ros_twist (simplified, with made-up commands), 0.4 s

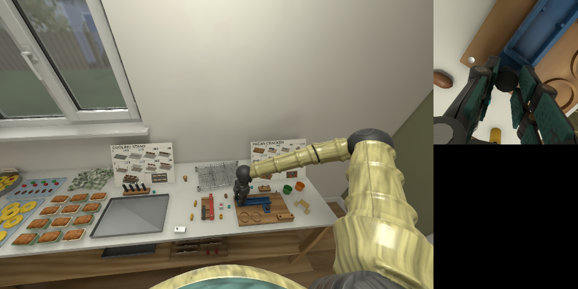R 579 -315 70, -1 0 -100, -99 -13 1, 25. Base. Camera 133 -28 868, 77 -24 -60, -30 -95 0

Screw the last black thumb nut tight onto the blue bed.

twist: {linear: {x: -0.001, y: -0.001, z: 0.000}, angular: {x: 0.00, y: 0.00, z: -0.81}}
gripper: {position: 0.017}
cmd_vel: {linear: {x: 0.000, y: 0.000}, angular: {z: 0.000}}
